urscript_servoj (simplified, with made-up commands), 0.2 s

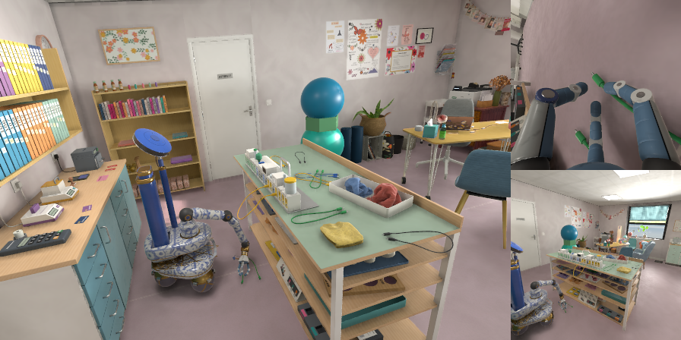R joints -11 104 -12 62 -39 57 -23, 419 -168 50, -33 -75 -57, 22 53 -82, 29, tips 0 -23 146, 19 11 147, -20 11 147. Torso joints 46. Base. Camera 179 -1975 1660, 21 91 -36, 96 -26 -8
servoj([-0.1934, 1.8091, -0.2107, 1.0795, -0.6757, 0.9891, -0.3964])
rq_move(203)
set_thumb([0.000, -0.023, 0.146])
set_index([0.019, 0.011, 0.147])
set_middle([-0.020, 0.011, 0.147])
set_torso([0.046])
set_base([0.000, 0.000, 0.0000])

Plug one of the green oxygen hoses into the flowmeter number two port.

servoj([-0.1744, 1.8264, -0.2218, 1.0740, -0.6816, 0.9705, -0.3965])
rq_move(202)
set_index([0.020, 0.011, 0.147])
set_base([0.000, 0.000, 0.0001])
